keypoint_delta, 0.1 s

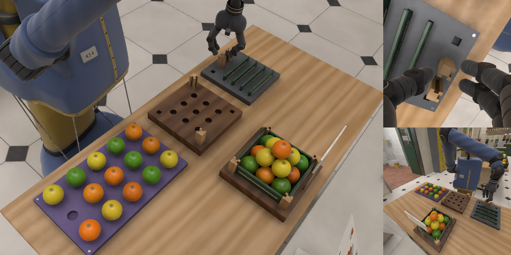R 194 855 1094, -4 100 3, -95 -5 29, 36, tips 0 -30 177, 15 28 178, -15 28 178. Base. Camera 945, 6 77 63, 100 -8 0

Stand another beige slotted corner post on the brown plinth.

R500502500496501501504501498t500501500i500500500m500501500 B500500500
